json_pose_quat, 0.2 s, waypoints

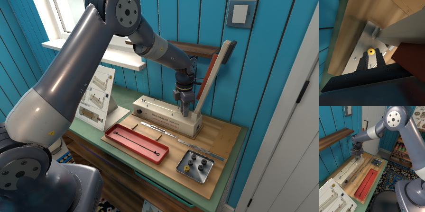R 462 -385 103, 0 0 -100, -97 -26 0, 24. Base. Camera -168 -311 600, 81 4 -59, 1 -100 -6
{"arm": {"position": [0.462, -0.385, 0.103], "rotation": [0.001, 0.792, -0.610, 0.002], "gripper": 0.024}, "base": [0.000, 0.000, 0.000]}

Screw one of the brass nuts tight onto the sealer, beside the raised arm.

{"arm": {"position": [0.464, -0.385, 0.103], "rotation": [0.002, 0.677, -0.736, 0.001], "gripper": 0.016}}
